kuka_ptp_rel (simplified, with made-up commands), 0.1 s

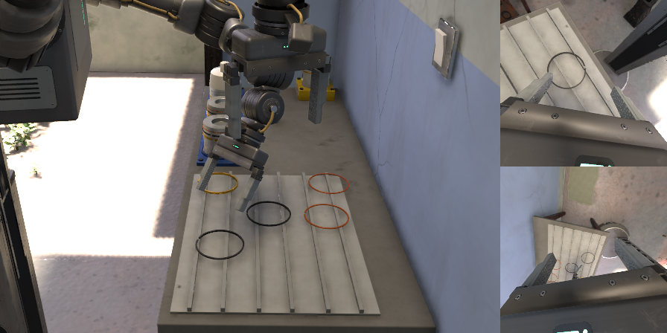R joints 149 52 -136 120 -78 30 -138, 417 -403 409, 0 0 -100, -97 -26 0, 110. L joints 70 2 -95 78 -68 16 -159, 386 -67 93, -48 -35 -80, -59 80 0, 110. Torso joints 830. Base. Camera 257 -1056 700, 17 86 -47, 98 -18 2

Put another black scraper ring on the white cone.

R: PTP_REL {A1 -0.08, A2 -0.04, A3 0.04, A4 0.08, A5 0.08, A6 -0.06, A7 0.14}
L: PTP_REL {A1 1.20, A2 -4.68, A3 -4.51, A4 -5.12, A5 2.09, A6 3.79, A7 -1.91}
